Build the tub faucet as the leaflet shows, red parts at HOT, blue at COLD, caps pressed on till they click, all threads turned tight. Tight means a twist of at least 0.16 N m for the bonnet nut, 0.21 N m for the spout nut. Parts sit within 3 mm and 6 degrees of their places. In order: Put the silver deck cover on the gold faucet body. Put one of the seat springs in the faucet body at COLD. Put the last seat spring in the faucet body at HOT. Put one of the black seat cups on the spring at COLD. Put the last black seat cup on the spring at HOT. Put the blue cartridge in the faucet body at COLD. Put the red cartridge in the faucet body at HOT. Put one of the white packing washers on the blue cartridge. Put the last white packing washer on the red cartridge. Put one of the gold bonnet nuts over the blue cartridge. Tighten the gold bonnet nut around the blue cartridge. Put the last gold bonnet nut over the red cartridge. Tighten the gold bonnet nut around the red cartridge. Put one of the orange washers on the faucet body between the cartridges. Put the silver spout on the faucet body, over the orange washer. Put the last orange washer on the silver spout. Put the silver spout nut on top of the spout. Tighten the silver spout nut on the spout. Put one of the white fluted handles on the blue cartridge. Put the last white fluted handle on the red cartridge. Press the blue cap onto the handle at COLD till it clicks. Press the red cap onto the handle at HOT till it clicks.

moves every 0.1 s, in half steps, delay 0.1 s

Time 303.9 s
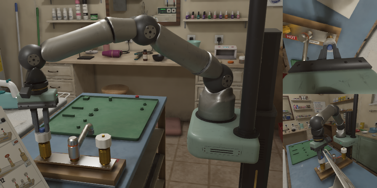C519 R421600465499600500400499491019e503528502

R500488500
R500488500
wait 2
R500494502
R500498502500500500510
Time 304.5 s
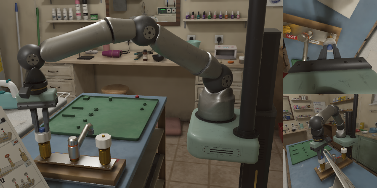C519 R421599464500600500400500491019e502528502

hold
hold
hold
R500502500
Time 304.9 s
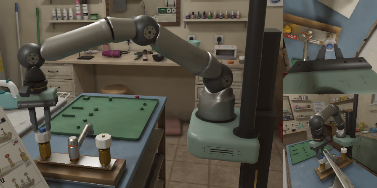C519 R421599465500600500400500491029e502528502

R500486500
R502470502
R508470515
R514482533
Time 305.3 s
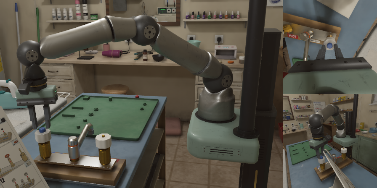C519 R421596465500600500400500491029e503527502

R523494558500502500500
R533502579
R539510594500504500500
R542516598500506500500
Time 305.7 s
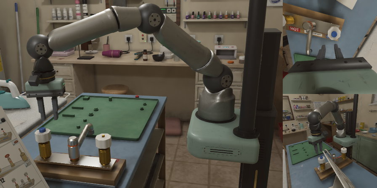C519 R426594477500600500400500492029e508517509

R542518600500508500500
R540518602500508500500
R540518602500510500500
R542518602500510498503e532470532
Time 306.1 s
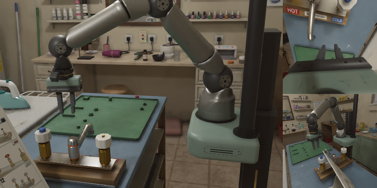C519 R435598499499600500400499498029e517506519

R542518600502508498500
R542520600502508500500
R542520602500510500500
R542518602500510500500
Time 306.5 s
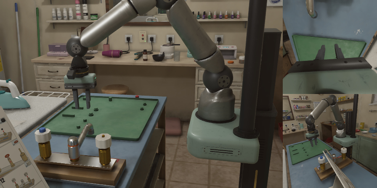C519 R444602521500600500400500504032e523500527

R542518600500508500500
R542518600500508500500
R540518600500508498500
R540520600502508498500
